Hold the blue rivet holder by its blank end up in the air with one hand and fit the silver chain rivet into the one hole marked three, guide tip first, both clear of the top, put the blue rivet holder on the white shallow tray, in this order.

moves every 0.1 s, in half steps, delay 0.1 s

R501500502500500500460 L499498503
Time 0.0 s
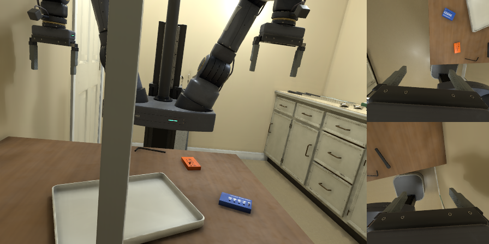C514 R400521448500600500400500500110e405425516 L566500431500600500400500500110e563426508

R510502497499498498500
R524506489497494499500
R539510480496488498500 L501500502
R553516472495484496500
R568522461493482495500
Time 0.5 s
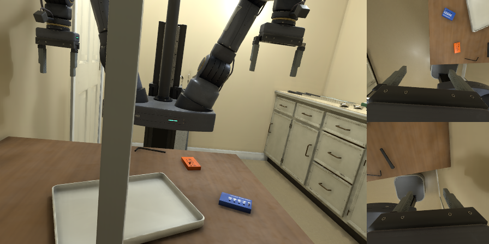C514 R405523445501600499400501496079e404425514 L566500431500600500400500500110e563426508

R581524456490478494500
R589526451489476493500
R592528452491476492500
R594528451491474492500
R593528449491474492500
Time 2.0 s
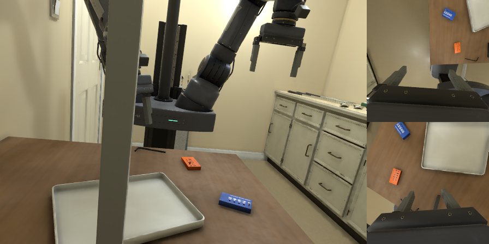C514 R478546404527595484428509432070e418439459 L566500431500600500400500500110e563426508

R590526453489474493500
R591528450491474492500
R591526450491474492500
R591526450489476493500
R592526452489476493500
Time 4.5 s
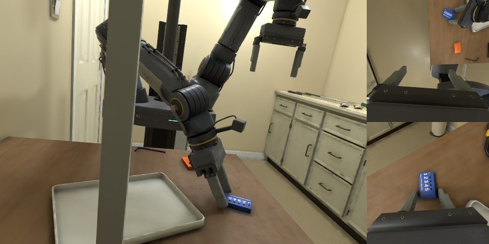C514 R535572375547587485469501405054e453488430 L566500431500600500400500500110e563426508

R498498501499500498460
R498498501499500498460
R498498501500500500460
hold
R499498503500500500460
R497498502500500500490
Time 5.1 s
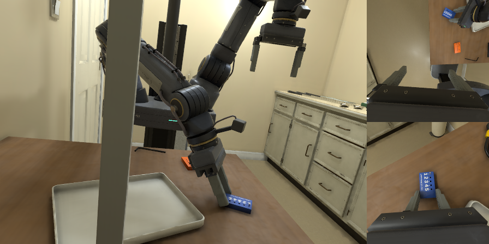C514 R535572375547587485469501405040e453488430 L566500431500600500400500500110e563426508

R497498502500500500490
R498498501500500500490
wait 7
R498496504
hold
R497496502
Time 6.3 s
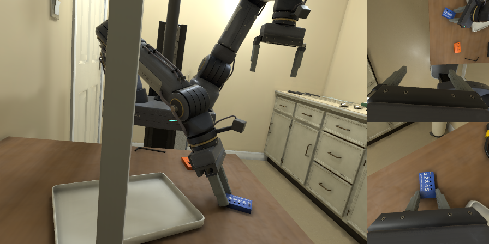C514 R535572375547587485469501405039e453488430 L566500431500600500400500500110e563426508

hold
hold
R499496503 L496498500500500500460
R499488503499498498500 L492504493498502501460
R498476504499496498500 L485512486494506501460
R490456503500490500500 L473526469490512503500
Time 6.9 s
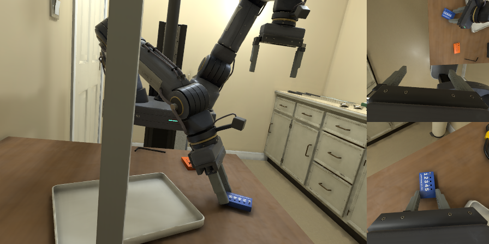C514 R535571375548586485470500405039e452488430 L565501430499600499400499501110e563426508

R481442507500484500500 L464538454486518504460
R464442509500476500500 L455548443484520505460
R445448513500470500500 L449554435481522507460
R436458516500466500500 L447554431479524508460
R436464516500466500500 L447554431479526508467
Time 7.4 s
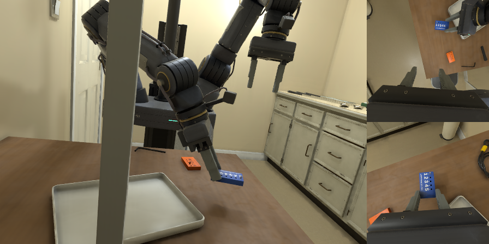C514 R528559377549587493486500401039e443481430 L556512418495599488401497516057e563427498

R440468516500468500500 L446556430479526508500
R450474513500474500500 L447554431480524505500
R462482510500482500500 L447554431478524506500
R476486507500490500500e480508498 L447556431479524508500
Re492508498 L449554432479524508500
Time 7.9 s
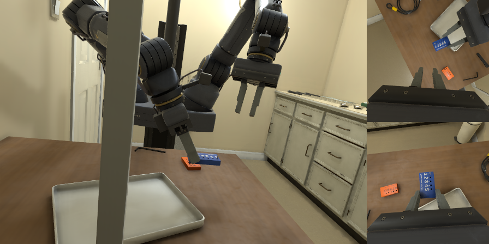C514 R513551380550587506512500401039e431479430 L541528397483595472409496541024e563431482

R497498502500498500500 L447554431479526508500
L451548438481524507500
L459542450482518506500
L469528462486512504500
L482516476492508502500
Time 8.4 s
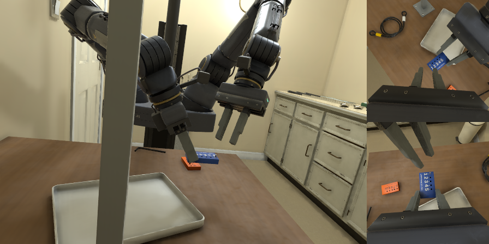C514 R513551380549587506513500401039e429480430 L529541381471588462419499558024e566442465

L491506489
hold
L497498502
hold
L498500501498500501489
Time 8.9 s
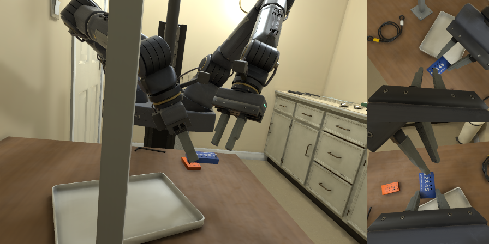C514 R513551380549587506513500401039e429480430 L527543379470587461420500560024e566445461

L494504501
L488510500
L484514500497502499500
L486518499
L491516501
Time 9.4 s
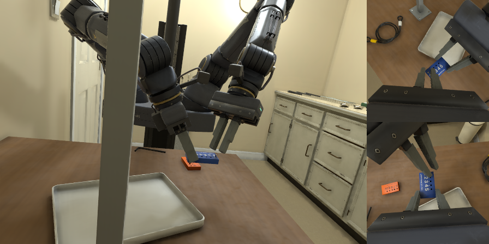C514 R513551380549587506513500401039e430480430 L525545378469586460421500561013e565446460

L496512500
L498506501
hold
hold
L499498503500500500487
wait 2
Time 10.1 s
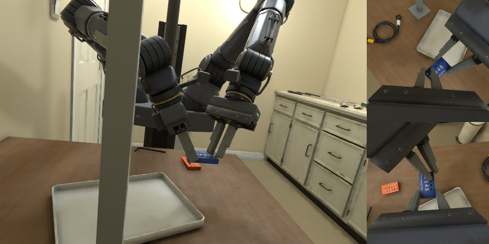C514 R513551380549587506513500401039e430480430 L524548378469586459421500561013e565447458

hold
hold
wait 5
L498498504
hold
hold
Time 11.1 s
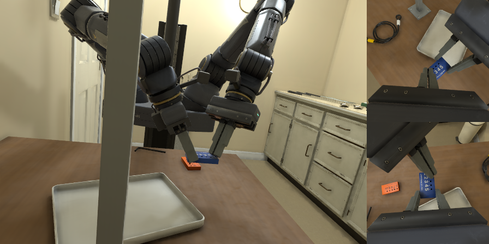C514 R513551380549587507513500401039e429480430 L524548378469586459421500561002e565447458

hold
L499490503
L498484504
L495482503
L489482502
L481486499
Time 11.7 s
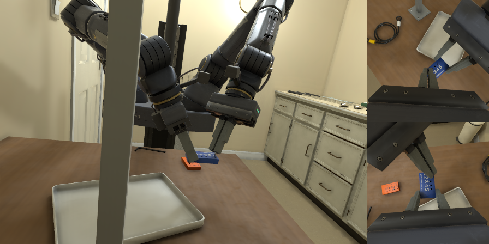C514 R513551380549587506513500401039e430480430 L524546378469586460421500561002e565446459

L474494499
L477502500
L484506500
hold
L497500502498500501500
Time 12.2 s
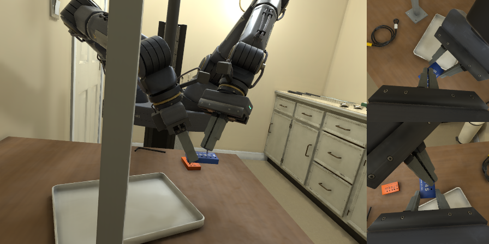C514 R513551380549587506513500401039e430480430 L519545378469586460421500561002e561445458

L498498501
hold
hold
L501502502
L501506502501500497500
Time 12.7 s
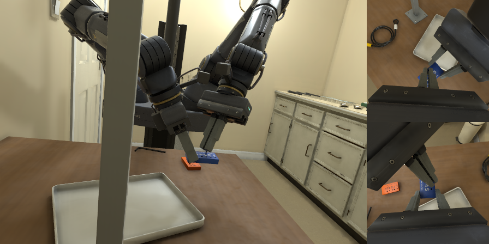C514 R513551380549587506513500401039e430480430 L519545378469586459421500561002e561445458

L500508500
L498508501
L498508501
L499506503
L499502503
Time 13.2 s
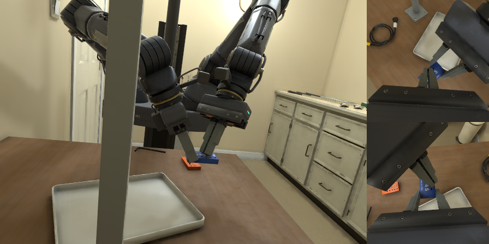C514 R512551380549587507513500401039e430480430 L519547377470586459421501561002e561446457

hold
hold
L498500501500500500513
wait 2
R499496503 L499498503
hold
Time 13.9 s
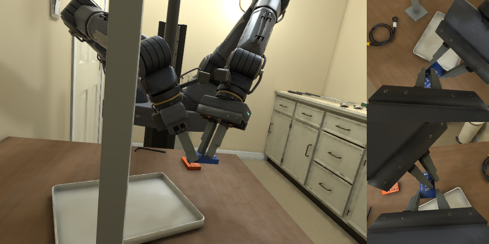C514 R513551380549587506513500401039e430480430 L519548377470586459421501561012e561446456

hold
L498494501
L498484501
L506470506
L518458515502496499500
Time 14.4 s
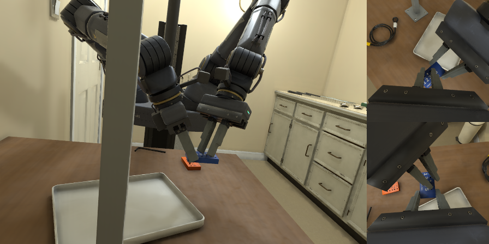C514 R513551380550587506513500401039e429480430 L519547377470586459421501561015e561446457

R493500500 L535452528506492499500
R483502491 L551448540510488497500
R466508478 L564444546511486496500
R446514462502500499500 L566444550514484496500
R429518449 L561448546514486496500
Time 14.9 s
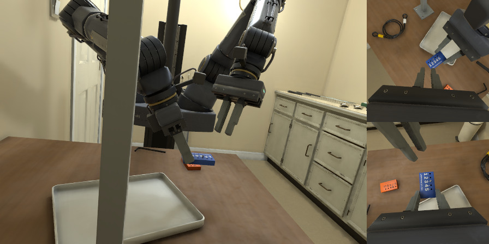C514 R509552378549587507513500401039e428481430 L530534385475589462416499555015e563438469

R417520440 L556454541511488496500
R415524441 L544464532509490495500
R419530443 L527476523505492497500
R435540455 L514486513
R461554472
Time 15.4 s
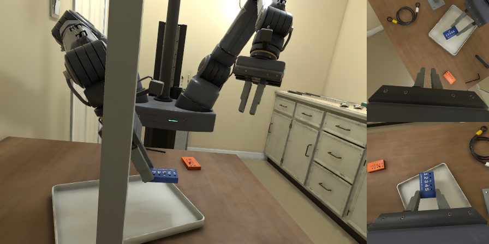C514 R491557364550586507513501401039e425492427 L542524394481593468411497546015e564432481

R485554490
R496544500 L499498503
R497526502
hold
R499500503
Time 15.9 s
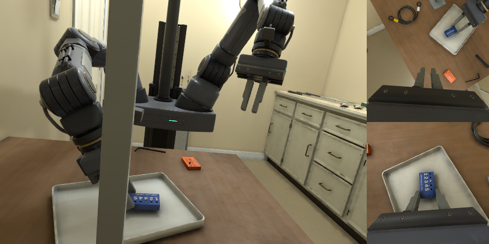C514 R484570359550586507513501401039e427502426 L543523395481593468411497545015e565432482

hold
hold
R498500501
R499502503
R499506503
R499506503
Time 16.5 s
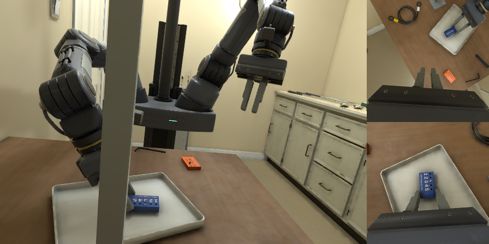C514 R483571359550586507513501401039e427502426 L543523395481593468411497545015e565432482

R499506503
R499498503
hold
hold
hold
hold
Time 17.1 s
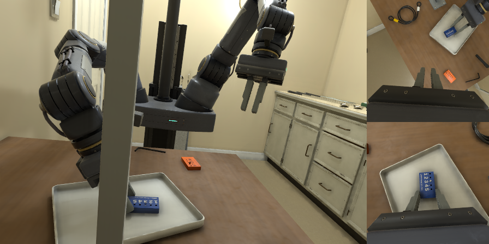C514 R484571359550586507513500401039e428502426 L543523395481593468411497545015e564432482

hold
R499498503502500499521
hold
hold
hold
hold
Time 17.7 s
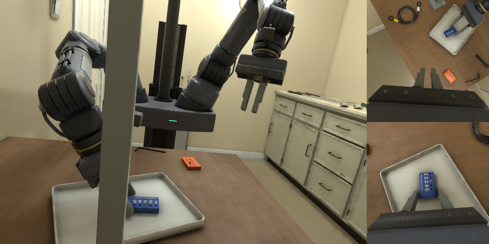C514 R484571359550586508513501401058e428503426 L543523395481593468411497545015e565432482

hold
R498494504
R495482503
R489464502
R484438500
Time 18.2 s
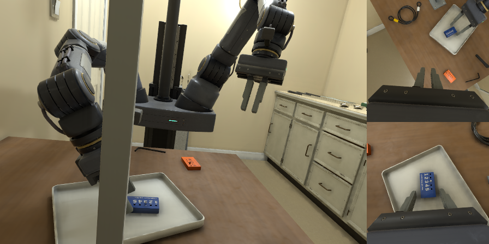C514 R483570359550586508513501401060e428502426 L543523395481593468411497545015e565432482

R478418499
R477412500
R479420500
R487444501
R492466502
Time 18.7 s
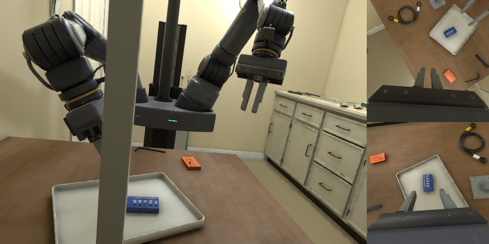C514 R478549358550586508513501401060e424491428 L543523395481593468411497545015e565432482

hold
hold
hold
hold
hold
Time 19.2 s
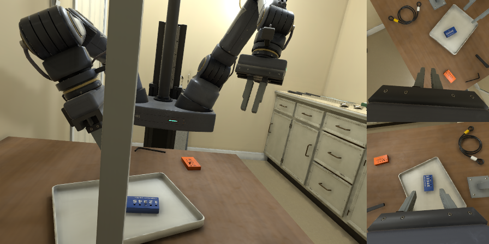C514 R477547358550586508513501401060e424489428 L543523395481593468411497545015e565432482

hold
hold
hold
hold
hold
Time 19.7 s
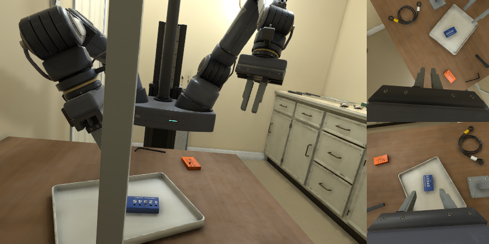C514 R477547358550586508513501401060e424489428 L543523395481593468411497545015e565432482

done
